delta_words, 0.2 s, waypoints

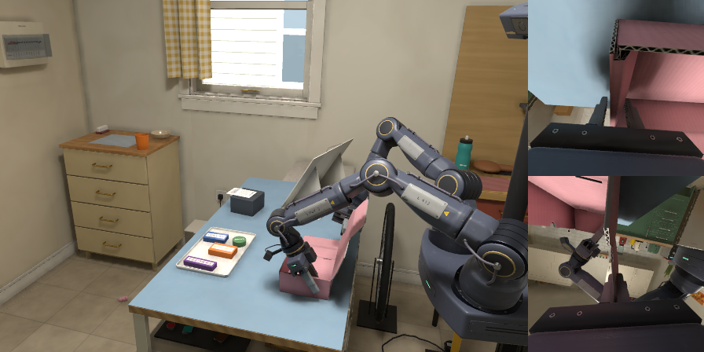R 285 646 1254, -29 0 -96, 92 28 -28, 3. L 166 733 1063, 51 85 -15, 30 -1 95, 31. Base. Camera 776, 0 34 94, 100 -1 0

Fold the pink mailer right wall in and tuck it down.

R left 1 down 7 tipright 1 close 3 L left 1 near 4 tipnear 1 close 31 B500500500
